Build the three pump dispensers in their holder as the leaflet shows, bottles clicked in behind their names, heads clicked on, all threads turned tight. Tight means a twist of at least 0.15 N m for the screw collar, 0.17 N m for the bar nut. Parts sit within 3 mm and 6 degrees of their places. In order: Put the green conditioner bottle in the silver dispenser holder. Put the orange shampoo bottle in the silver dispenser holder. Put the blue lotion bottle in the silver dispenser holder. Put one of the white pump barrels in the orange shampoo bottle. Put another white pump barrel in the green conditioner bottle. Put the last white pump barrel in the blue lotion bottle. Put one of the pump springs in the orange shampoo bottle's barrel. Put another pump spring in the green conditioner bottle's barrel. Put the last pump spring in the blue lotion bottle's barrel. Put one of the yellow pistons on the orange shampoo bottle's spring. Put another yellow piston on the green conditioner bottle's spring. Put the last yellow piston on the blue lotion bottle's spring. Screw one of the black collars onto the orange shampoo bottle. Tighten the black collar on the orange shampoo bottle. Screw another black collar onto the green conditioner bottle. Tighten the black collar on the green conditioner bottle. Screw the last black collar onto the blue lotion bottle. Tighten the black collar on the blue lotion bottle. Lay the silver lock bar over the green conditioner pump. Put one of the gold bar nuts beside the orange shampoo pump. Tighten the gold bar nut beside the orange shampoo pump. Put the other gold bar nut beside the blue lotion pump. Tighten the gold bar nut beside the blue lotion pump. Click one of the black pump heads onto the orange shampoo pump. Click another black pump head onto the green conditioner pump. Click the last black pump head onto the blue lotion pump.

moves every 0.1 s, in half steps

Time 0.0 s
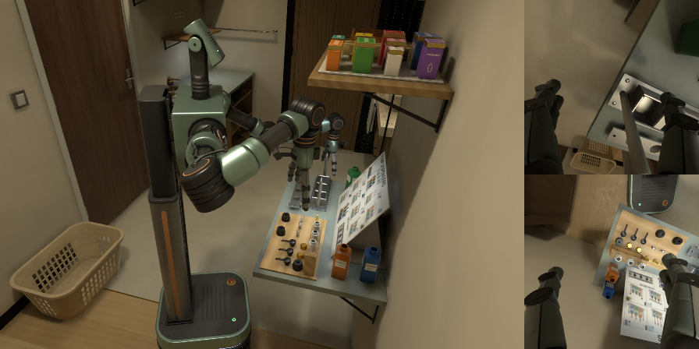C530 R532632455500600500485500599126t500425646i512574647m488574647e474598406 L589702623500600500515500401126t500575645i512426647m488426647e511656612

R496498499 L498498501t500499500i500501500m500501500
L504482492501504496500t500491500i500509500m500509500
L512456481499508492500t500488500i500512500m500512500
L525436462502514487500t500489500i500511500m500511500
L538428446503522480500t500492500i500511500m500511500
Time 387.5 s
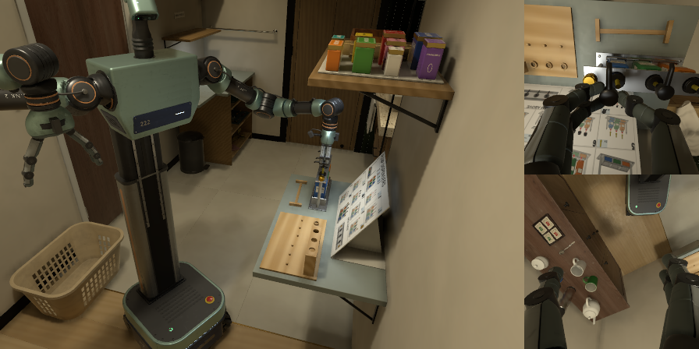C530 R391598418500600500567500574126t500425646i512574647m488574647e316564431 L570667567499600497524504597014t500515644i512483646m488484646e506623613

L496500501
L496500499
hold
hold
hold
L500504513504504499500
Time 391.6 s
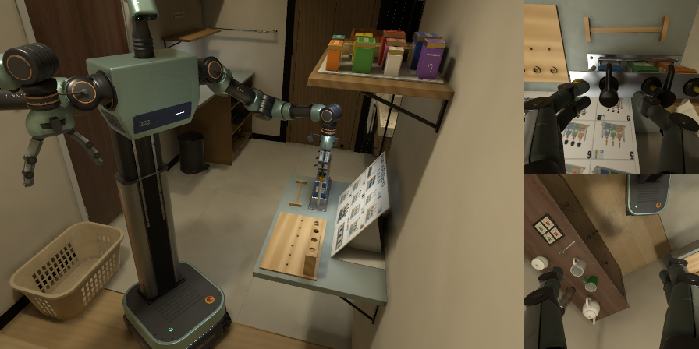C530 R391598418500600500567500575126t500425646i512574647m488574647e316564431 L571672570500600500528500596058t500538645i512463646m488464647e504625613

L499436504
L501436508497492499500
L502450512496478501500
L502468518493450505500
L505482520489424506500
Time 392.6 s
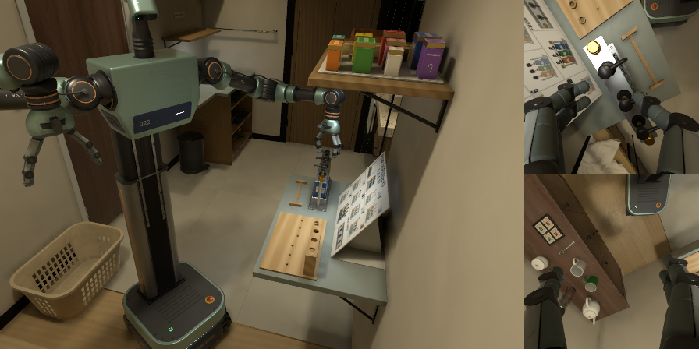C530 R391598418500600500567500575126t500425646i512574647m488574647e316564431 L573661577495599484434509574058t500538645i512463646m488463647e506610625

L500522506490414519500
L499522503491424518500
L498528501495442515500
L495544493497468510500
L493566487
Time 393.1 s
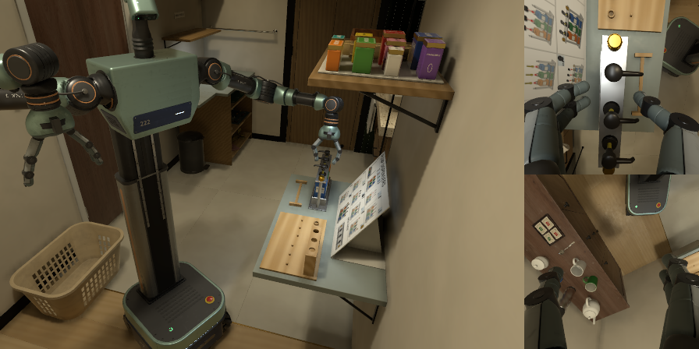C530 R391598418500600500567500574126t500425646i512574647m488574647e316564431 L573671576493597475403500525058t500538645i512463646m488463647e505612626

L493586479
L491596475
L492586477
L495564485
L495536491
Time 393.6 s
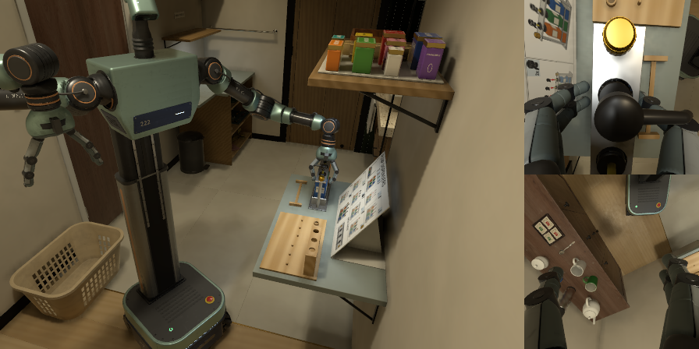C530 R391598418500600500567500574126t500425646i512574647m488574647e316564431 L571692571493596475403500525058t500538645i512463646m488463647e502626615

hold
hold
hold
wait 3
L501496502
hold
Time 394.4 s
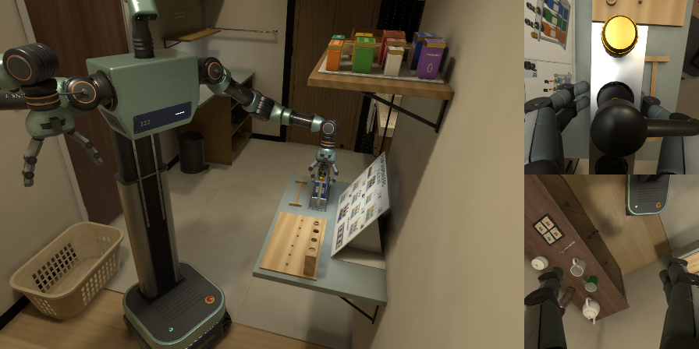C530 R391598418500600500567500575126t500425646i512574647m488574647e316564431 L572692571494597475403500525058t500538645i512463646m488463647e502627615

hold
L498498501t500499500i500501500m500501500
Lt500495500i500505500m500505500
hold
Lt500495500i500505500m500505500
Lt500501500i500505500m500505500
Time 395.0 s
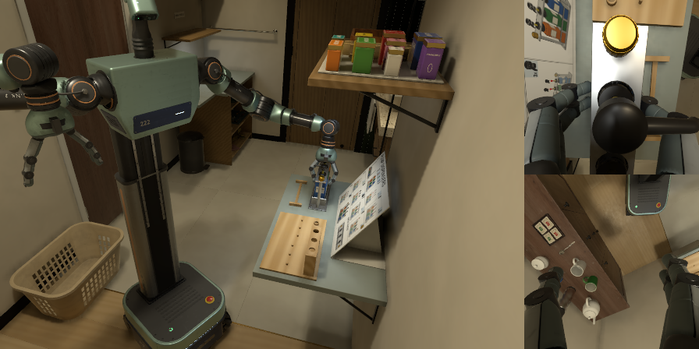C530 R391598418500600500567500575126t500425646i512574647m488574647e316564431 L572692571493597475403500525050t500535645i512468646m488468647e502627614

Lm500505500
Li500504500m500505500
Li500504500m500502500
Li500504500m500500499
Li500499500m500501499
Lt500483497i500511498m500513497
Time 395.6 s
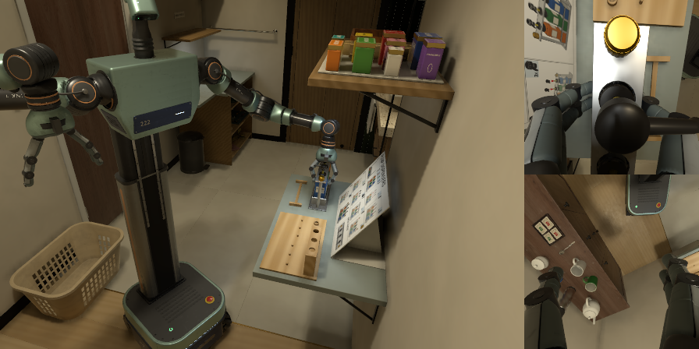C530 R391598418500600500567500574126t500425646i512574647m488574647e316564431 L572692571494597475403500525048t500537645i512472646m488471646e502627614

Lt500469490i500522493m500524493
Lt500461484i500530489m500531489
L496506501
L496518501t500462484i500530488m500532488
L496530501
L496542501
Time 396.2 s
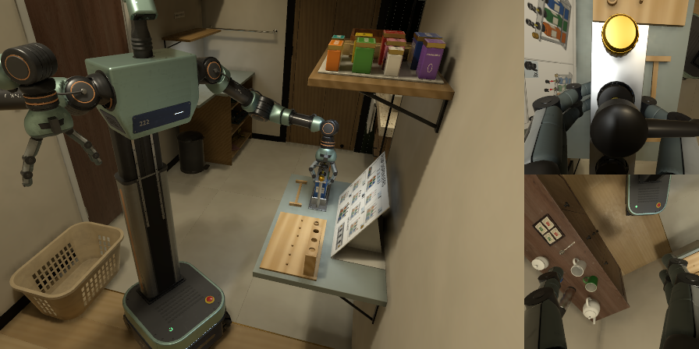C530 R390598418500600500567500575126t500425646i512574647m488574647e316564431 L572693571495597474403501525043t500533644i512473646m488473646e502627614

L496548501
hold
hold
hold
L496538501
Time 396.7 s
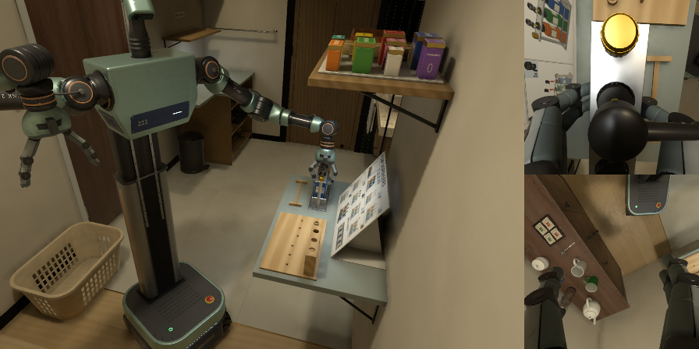C530 R389598418501600500567500575126t500425646i512574647m488574647e316564431 L572693571495597474403502525043t500533644i512473645m488473645e502628613

L496528501
L496518501
L496508501
L496504501
L496504501
